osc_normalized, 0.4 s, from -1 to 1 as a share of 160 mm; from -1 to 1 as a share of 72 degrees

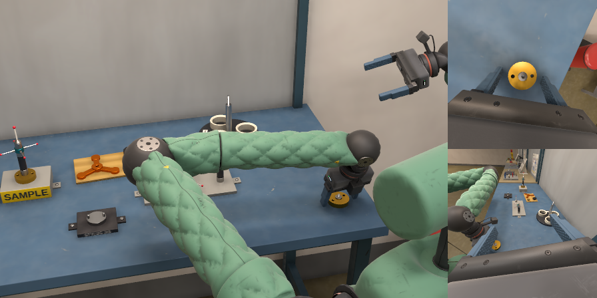R 710 -256 1141, 22 94 -28, 95 -15 26, 110. L 597 -116 877, 34 1 -94, 3 -100 0, 80. Camera -530 570 1863, 80 -26 -54, -32 -95 -1

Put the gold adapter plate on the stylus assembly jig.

[0.000, 0.000, 0.000, 0.000, 0.000, 0.000, -1.00, 0.001, 0.001, 0.000, 0.000, 0.000, 0.000, 0.27]
